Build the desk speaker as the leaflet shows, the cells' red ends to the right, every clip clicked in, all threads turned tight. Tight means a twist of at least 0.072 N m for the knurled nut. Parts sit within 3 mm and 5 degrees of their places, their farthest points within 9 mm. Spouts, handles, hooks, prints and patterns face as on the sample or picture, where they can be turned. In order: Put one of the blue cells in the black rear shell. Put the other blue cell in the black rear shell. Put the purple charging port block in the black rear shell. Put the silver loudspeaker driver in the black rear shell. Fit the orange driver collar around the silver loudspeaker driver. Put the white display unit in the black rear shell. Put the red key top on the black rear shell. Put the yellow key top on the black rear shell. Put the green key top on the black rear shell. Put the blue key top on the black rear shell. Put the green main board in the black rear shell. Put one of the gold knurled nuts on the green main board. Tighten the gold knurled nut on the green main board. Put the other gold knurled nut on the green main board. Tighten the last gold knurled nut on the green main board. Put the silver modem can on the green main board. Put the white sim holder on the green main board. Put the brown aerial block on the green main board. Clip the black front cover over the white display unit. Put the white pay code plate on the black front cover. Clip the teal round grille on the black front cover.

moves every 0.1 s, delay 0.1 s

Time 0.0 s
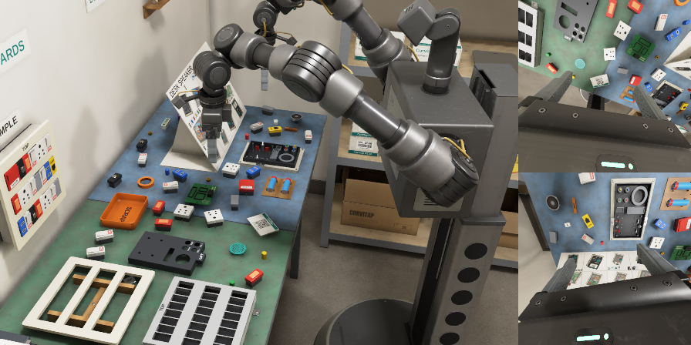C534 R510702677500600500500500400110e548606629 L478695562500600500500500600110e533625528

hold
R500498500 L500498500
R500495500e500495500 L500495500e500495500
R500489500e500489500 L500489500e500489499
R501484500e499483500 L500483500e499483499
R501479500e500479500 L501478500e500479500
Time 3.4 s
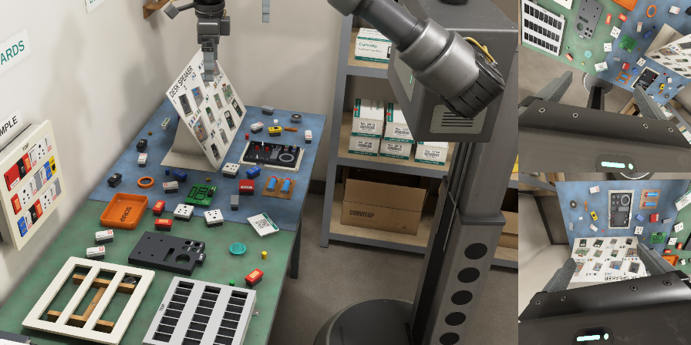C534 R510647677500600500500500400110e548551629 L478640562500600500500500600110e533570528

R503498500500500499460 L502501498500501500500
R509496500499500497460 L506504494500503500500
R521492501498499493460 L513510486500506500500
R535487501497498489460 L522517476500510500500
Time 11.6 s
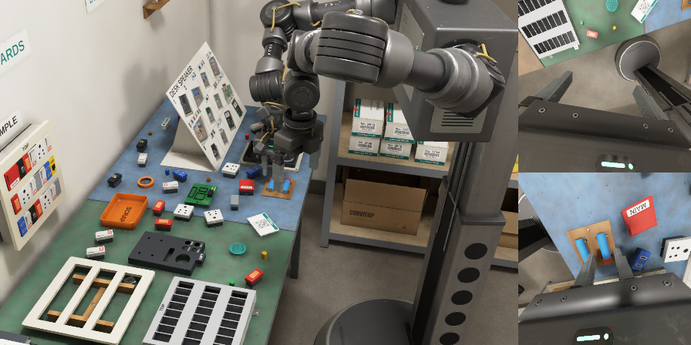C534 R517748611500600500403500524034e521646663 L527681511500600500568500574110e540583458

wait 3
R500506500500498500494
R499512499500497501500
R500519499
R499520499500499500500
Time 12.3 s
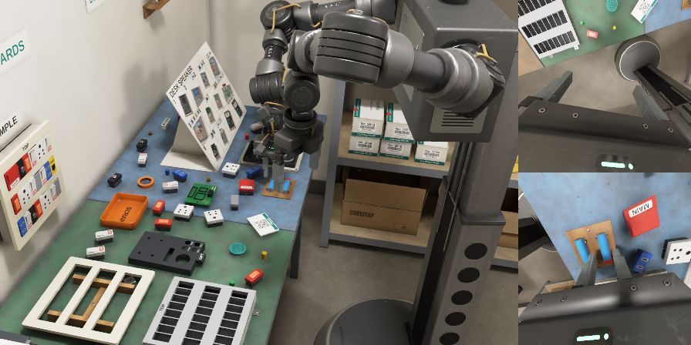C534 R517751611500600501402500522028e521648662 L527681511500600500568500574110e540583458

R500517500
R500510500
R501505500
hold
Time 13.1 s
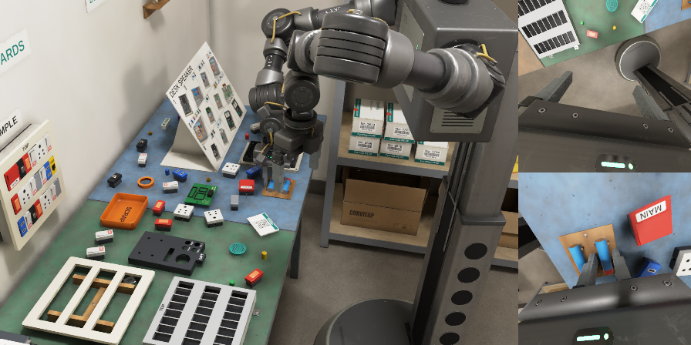C534 R517758611500600500402500521025e522653661 L527681511500600500568500574110e540583458

hold
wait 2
R500493500
R500486500
R499473502
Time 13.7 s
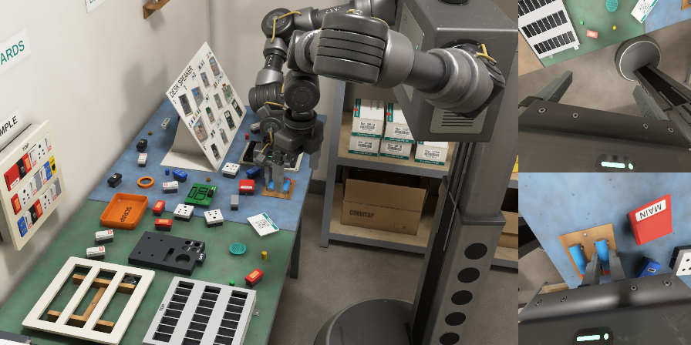C534 R517757611500600501402500521017e522652661 L527681511500600500568500574110e540583458

R499465506
R495465514
R493474524500500500500
R490484536
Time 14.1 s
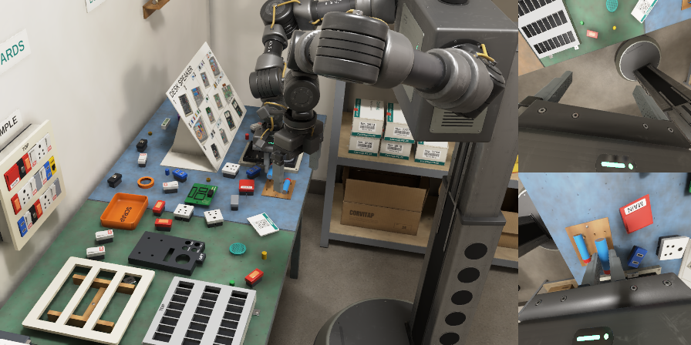C534 R516745614500600500402500521017e521644665 L527681510500600500568500574110e540583458

R487491546
R485495553e515486540
R484496554
R484496553
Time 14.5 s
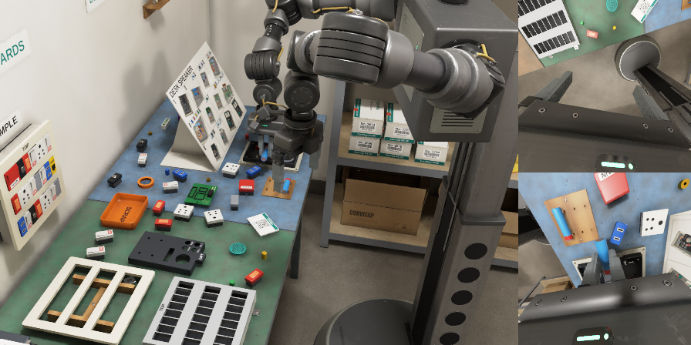C534 R511740630500600500402500521017e525638680 L527681511500600500568500574110e540584458

R485497550
R488504544
R491511533
R494519520
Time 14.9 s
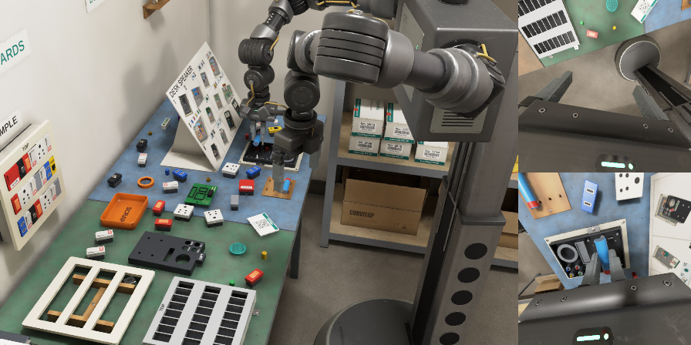C534 R505740650500600500402500521017e532635692 L527681511500600500568500574110e540583458

R497522511
R499517503
R500510500
hold
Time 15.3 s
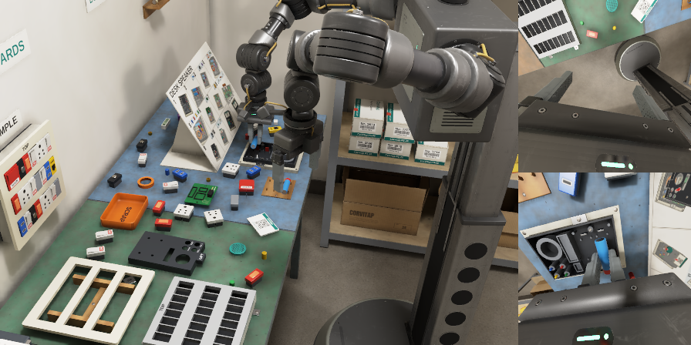C534 R504747656500600500402500521017e533639693 L527681511500600500568500574110e540583458

R500501501
hold
hold
hold
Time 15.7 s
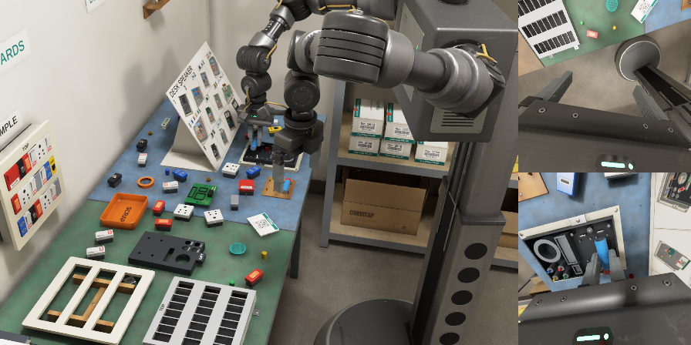C534 R504749656500600500402500521017e533640693 L527681511500600500568500574110e540583458

R500505499
R500511498
R500515498
R500515499
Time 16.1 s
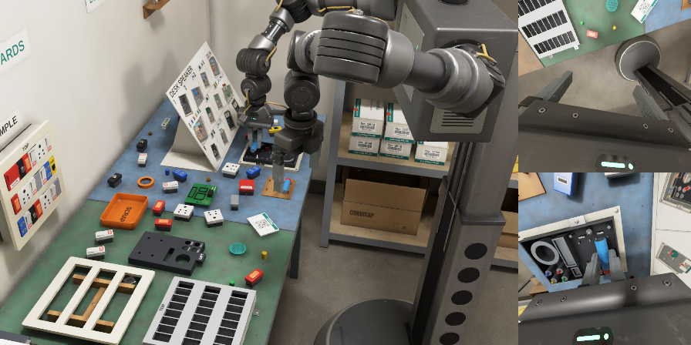C534 R504751655500600500402500521017e533641692 L527681511500600500568500574110e540583458

R500514500
R500514500
R500512500
R500512500
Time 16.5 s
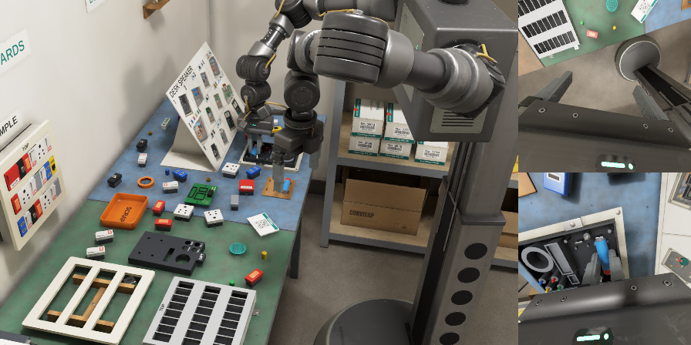C534 R503756655500600500402500521017e533645690 L527681511500600500568500574110e540583458

R501512500
R501512501
hold
hold
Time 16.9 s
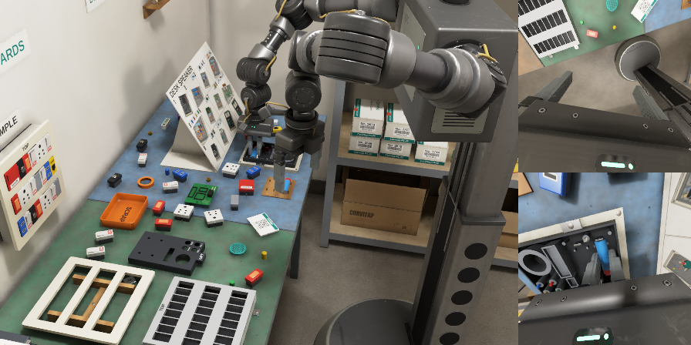C534 R503758655499600500402499521017e533647689 L527681510500600500568500574110e540583458

R501510501
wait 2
R501505501500500499510
R501500501500500499507
R501494501
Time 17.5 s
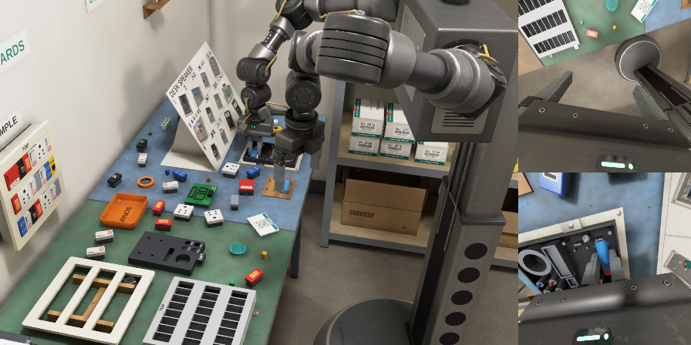C534 R504758655500600500402500521025e533647690 L527681510500600500568500574110e540584458

R499484500499500500507
R501472498
R503464496e499474508
R505465490
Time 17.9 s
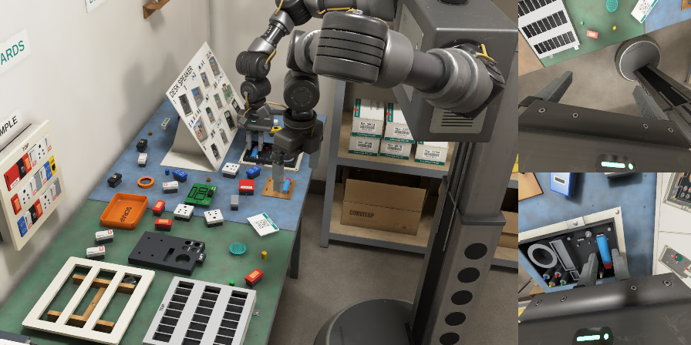C534 R504751655500600500402500521033e533643692 L527681511500600500568500574110e540583458

R510474481
R516486468
R522494458
R526500451500501500500
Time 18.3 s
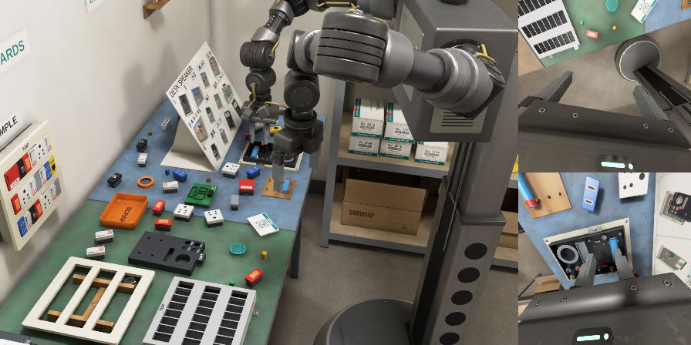C534 R508742646500600500402500521034e531636692 L527681511500600500568500574110e540584458

R527501449
R527502449
R527502449
R526504451
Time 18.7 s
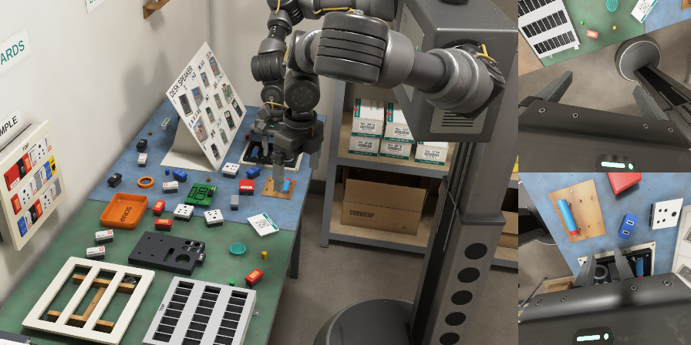C534 R519742626500600500402500522034e525640680 L527681511500600500568500574110e540583458

R523506456500501500500
R517511468
R511515479e496512476
R505514491e499509487
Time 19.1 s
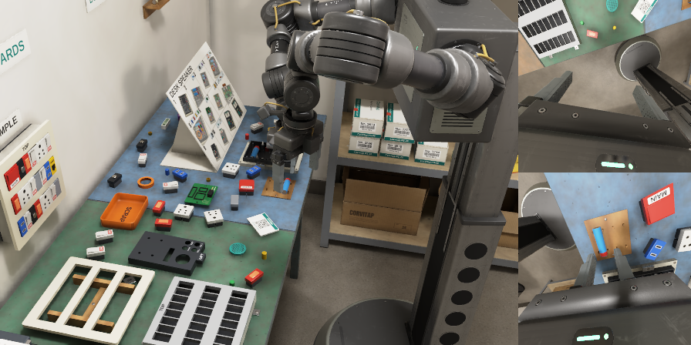C534 R527745611500600500403500523034e521646665 L527681510500600500568500574110e540583458

R502510497
hold
hold
hold
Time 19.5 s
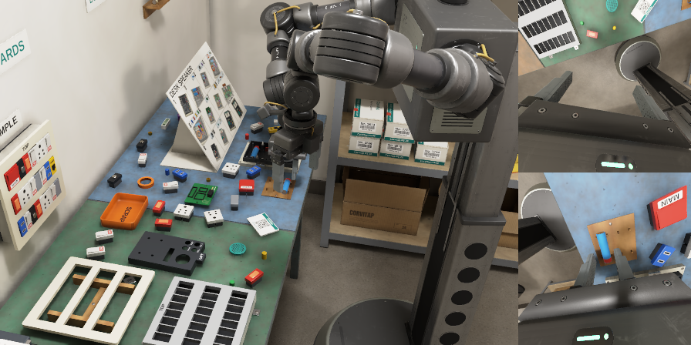C534 R528749609500600500403500523034e521649662 L527681511500600500568500574110e540584458

hold
R500506499500499500495
R499513499500498500500
R500520500
R499521500
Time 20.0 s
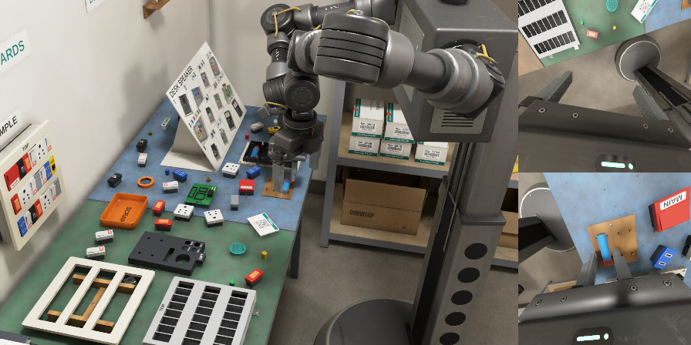C534 R528751609500600500402500522029e521650661 L527681511500600500568500574110e540584458

R500517501
R500510500
hold
hold
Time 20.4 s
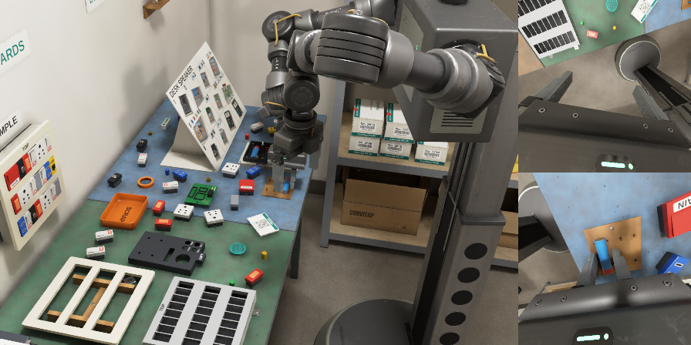C534 R528758609500600500402500521029e523655660 L527681511500600500568500574110e540584458

R500500500
R500500500500500500471
hold
hold
hold
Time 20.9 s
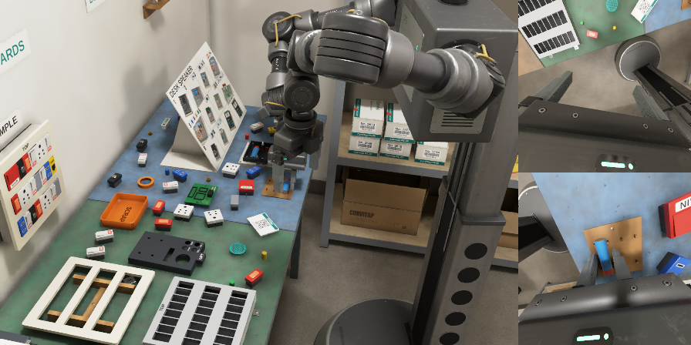C534 R528758609500600500402500521024e523655660 L527681511500600500568500574110e540584458

hold
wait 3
R500494500
R500486500
R499473503
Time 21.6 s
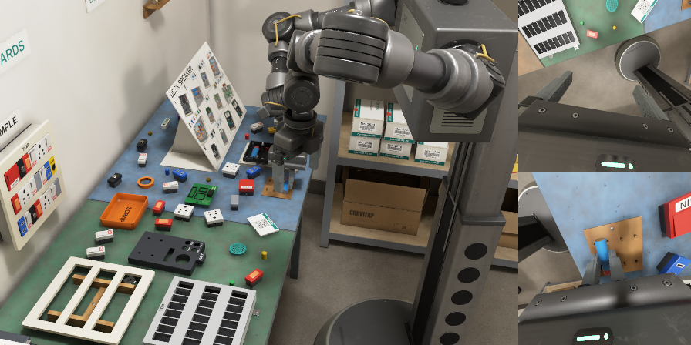C534 R528757609500600500402500521017e523655660 L527681511500600500568500574110e540584458

R498464507
R495465515
R492473524
R487484537
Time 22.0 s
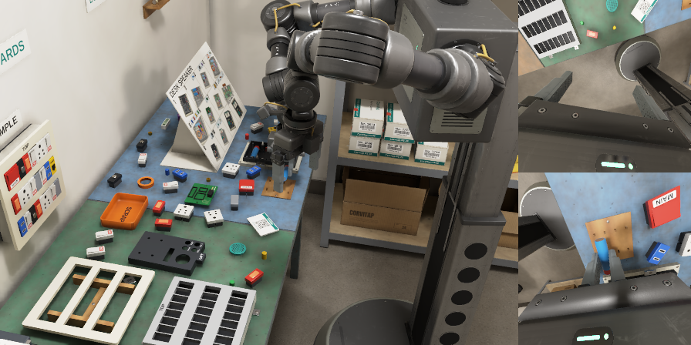C534 R527745611500600500402500521017e521646665 L527681510500600500568500574110e540584458

R483492547
R481496553
R481496555e519485543
R482495554
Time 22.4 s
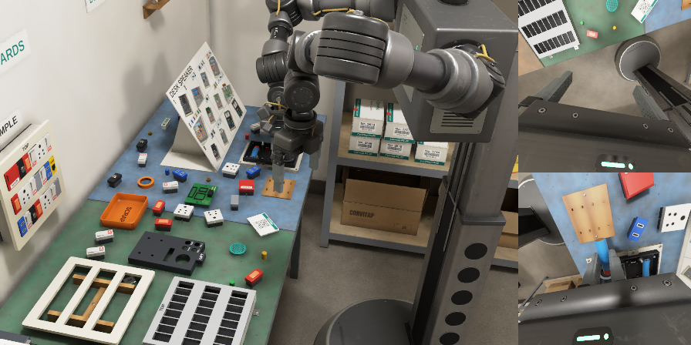C534 R521741628500600500402500521017e526640680 L527681511500600500568500574110e540584458

R483497550
R485504542
R488512533
R493519520
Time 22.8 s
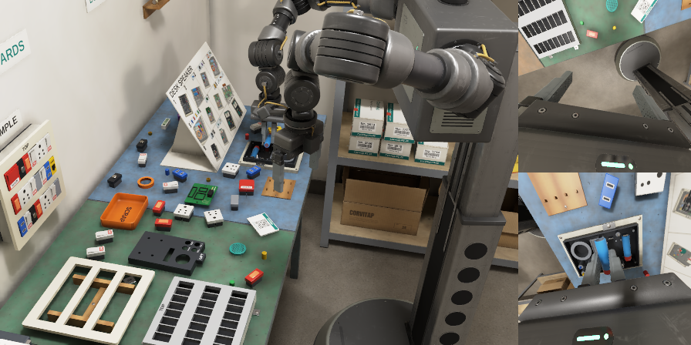C534 R514740648500600500402500521017e533636694 L527681511500600500568500574110e540584458

R497522510
R499517503
R500510501
R500504500
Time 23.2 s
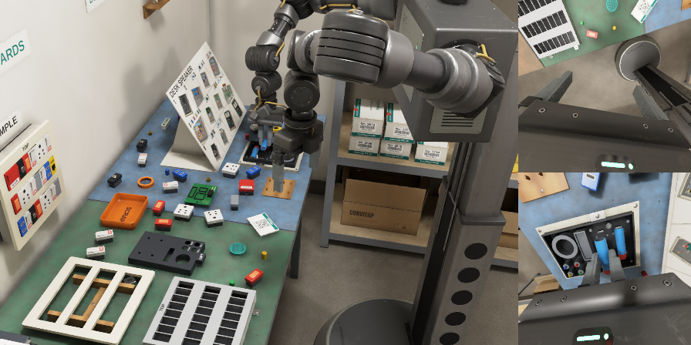C534 R512748654500600500402500521017e535640696 L527681511500600500568500574110e540584458

hold
hold
hold
R500505500
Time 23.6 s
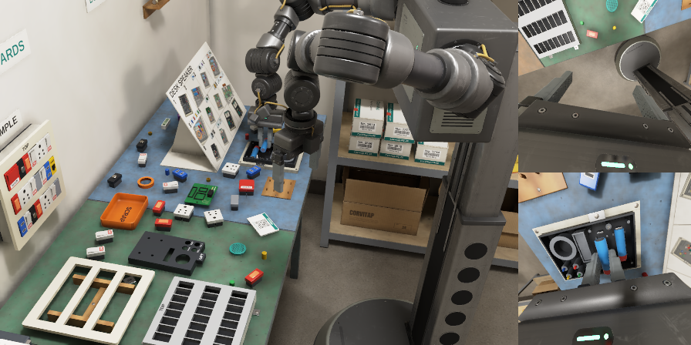C534 R512749654500600500402500521017e535641696 L527681511500600500568500574110e540584458

R500511500
R500515500
R500515499
R500514499
